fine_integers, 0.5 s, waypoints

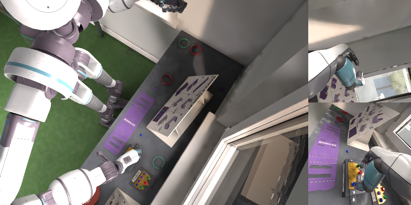R 363 -359 54, -2 1 -100, 71 71 0, 15, tips 24 32 133, 26 81 135, 9 54 93. L 386 360 415, 41 -86 29, -91 -39 12, 12, tips 24 -36 133, 26 -81 135, 9 -54 93. Camera 513 -391 1420, -9 26 -96, 96 29 -1
36260,-35945,5388,-11909,-28870,-87,1532,2374,3182,13319,2586,8069,13517,880,5440,9288,38555,35968,41513,12785,-6981,15912,1171,2433,-3551,13294,2632,-8079,13486,854,-5444,9322

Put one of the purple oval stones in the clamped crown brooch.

35183,-37183,15665,-14583,-25703,-1418,1161,2447,3564,13291,2586,8089,13560,880,5444,9303,41048,33095,30635,14596,-9708,14017,1213,2389,-3490,13337,2629,-8094,13493,928,-5447,9288
